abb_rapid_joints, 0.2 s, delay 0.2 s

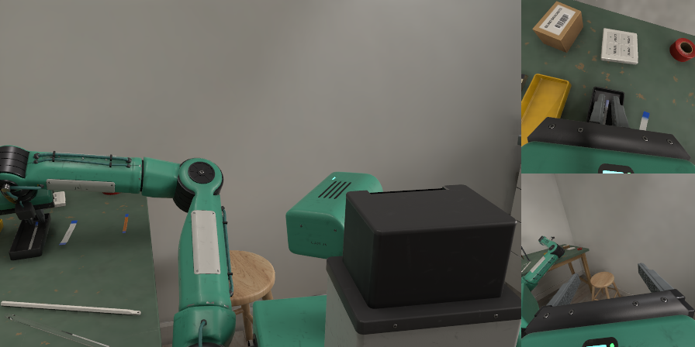R joints 51 80 22 97 -49 81 -13, 372 -485 992, 65 76 -7, 76 -64 5, 110. L joints 123 -3 77 94 -86 -97 99, 496 630 803, 60 10 -80, 19 -98 2, 14. Torso joints 117. Camera -535 226 1271, 93 -12 -35, -13 -99 -1
T_ROB_R: MoveAbsJ [50.8,80.3,22.0,97.3,-49.4,80.6,-13.3], vmax, fine, tool0;
T_ROB_R: g_MoveTo 110.0;
T_ROB_L: MoveAbsJ [122.5,-2.9,77.3,94.5,-86.3,-97.3,99.0], vmax, fine, tool0;
T_ROB_L: g_MoveTo 13.9;
Set_torso [116.6];

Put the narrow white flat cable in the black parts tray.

T_ROB_R: MoveAbsJ [50.8,80.2,22.1,97.4,-49.4,80.6,-13.3], vmax, fine, tool0;
T_ROB_L: MoveAbsJ [123.0,-2.7,76.8,93.9,-86.7,-97.7,99.4], vmax, fine, tool0;
T_ROB_L: g_MoveTo 13.5;
